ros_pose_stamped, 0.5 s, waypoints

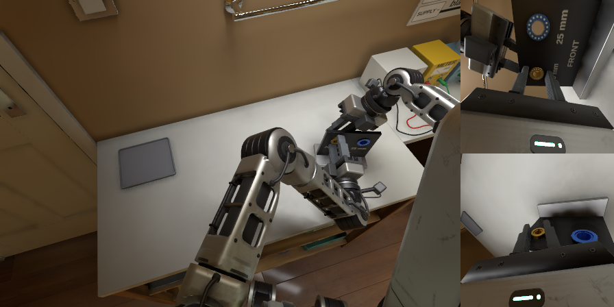R 579 -2 98, -7 43 -90, 14 -89 -44, 27. L 543 -7 94, 99 14 0, -3 20 -98, 35. Base. Camera 84 174 690, 52 15 -84, 22 -98 -4
right_pose: {position: {x: 0.5792, y: -0.0019, z: 0.0981}, orientation: {x: -0.972, y: -0.074, z: 0.017, w: 0.224}}
right_gripper: {position: 0.0266}
left_pose: {position: {x: 0.5426, y: -0.0069, z: 0.0943}, orientation: {x: -0.484, y: 0.516, z: -0.406, w: 0.579}}
left_gripper: {position: 0.0348}
base: {forward: 0.0000, left: 0.0000, turn_left: 0.000}

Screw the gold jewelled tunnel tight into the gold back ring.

right_pose: {position: {x: 0.5793, y: -0.0020, z: 0.0982}, orientation: {x: -0.972, y: -0.071, z: 0.016, w: 0.222}}
right_gripper: {position: 0.0011}
left_pose: {position: {x: 0.5427, y: -0.0066, z: 0.0942}, orientation: {x: -0.676, y: 0.214, z: -0.635, w: 0.307}}
base: {forward: 0.0004, left: 0.0003, turn_left: 0.000}
